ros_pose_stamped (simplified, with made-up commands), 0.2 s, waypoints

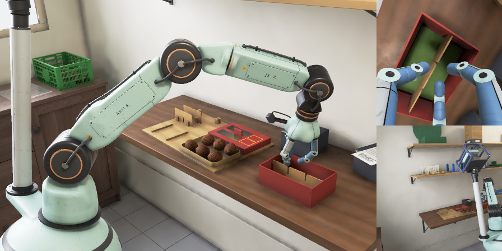R 485 -323 89, 5 25 -97, 100 -1 5, 30, tips 0 -26 146, 19 11 147, -19 11 146. Base. Camera -412 -925 675, 59 70 -41, 75 -66 -5
pose: {position: {x: 0.4847, y: -0.3227, z: 0.0894}, orientation: {x: -0.703, y: -0.699, z: -0.108, w: 0.073}}
gripper: {position: 0.0303}
thumb: {thumb_x: 0.0000, thumb_y: -0.0256, thumb_z: 0.1464}
index: {index_x: 0.0189, index_y: 0.0114, index_z: 0.1465}
middle: {middle_x: -0.0186, middle_y: 0.0112, middle_z: 0.1462}
base: {forward: 0.0000, left: 0.0000, turn_left: 0.000}

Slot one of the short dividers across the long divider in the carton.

pose: {position: {x: 0.4887, y: -0.2729, z: 0.0994}, orientation: {x: -0.713, y: -0.693, z: -0.111, w: -0.002}}
gripper: {position: 0.0337}
thumb: {thumb_x: 0.0000, thumb_y: -0.0257, thumb_z: 0.1461}
index: {index_x: 0.0213, index_y: 0.0126, index_z: 0.1467}
middle: {middle_x: -0.0209, middle_y: 0.0124, middle_z: 0.1464}
base: {forward: 0.0001, left: 0.0005, turn_left: 0.000}
